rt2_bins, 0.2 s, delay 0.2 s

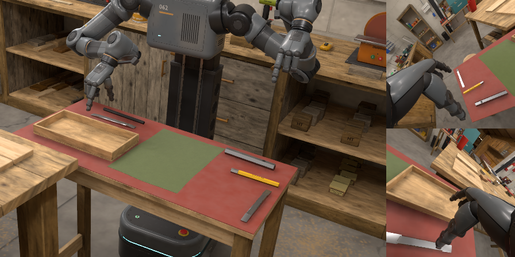R 440 -149 96, 0 1 -100, 96 -27 0, 71, tips 17 -13 122, 29 105 124, 6 44 75, -13 40 67. L 389 466 328, 0 0 -100, -100 0 0, 71, tips 17 13 122, 29 -105 124, 6 -44 75, -13 -40 67. Base. Camera 1792 703 803, -84 -30 -44, -38 92 10

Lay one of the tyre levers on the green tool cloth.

0 102 136 109 128 128 128 130 128 132 128 127 124 123 128 128 128 128 128 128 149 131 101 127 127 172 130 128 124 128 128 132 123 128 128 128 128 128 128 128 128 128
